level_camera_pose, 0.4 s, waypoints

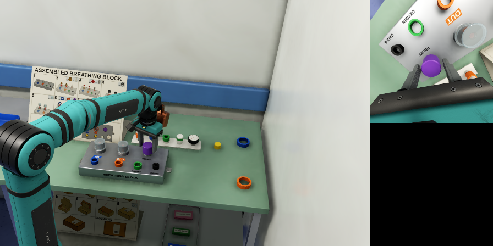R -96 959 1202, 0 100 0, -86 0 52, 55. Base. Camera 1845, 3 57 82, 100 -5 0
R476740550500600500414500552055 B500500500

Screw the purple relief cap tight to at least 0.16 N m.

R476740551500600500409500457055
